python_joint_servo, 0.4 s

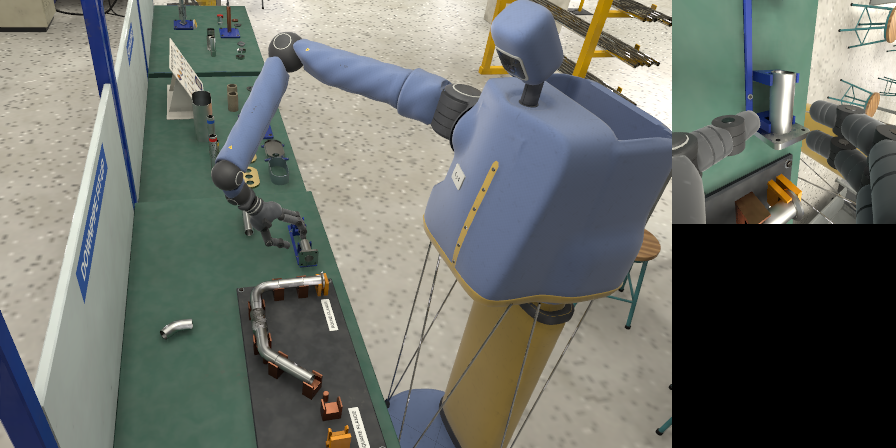R joints 98 50 -134 104 -79 30 -42, 478 -429 94, -67 4 -74, -74 5 67, 44, tips 0 -34 177, 15 33 178, -15 33 178. Torso joints 848. Base. Camera 838 942 1240, -28 -75 -60, -95 29 8
arm.servo_j([1.718, 0.877, -2.345, 1.815, -1.375, 0.516, -0.736])
arm.gripper.move(0.044)
arm.move_thumb(0.000, -0.034, 0.177)
arm.move_index(0.015, 0.033, 0.178)
arm.move_middle(-0.015, 0.033, 0.178)
torso.move(0.848)
base.move(0.000, 0.000, 0.000)

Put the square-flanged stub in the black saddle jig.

arm.servo_j([1.707, 0.874, -2.364, 1.826, -1.340, 0.503, -0.717])
arm.move_index(0.015, 0.032, 0.178)
arm.move_middle(-0.015, 0.032, 0.178)
torso.move(0.846)
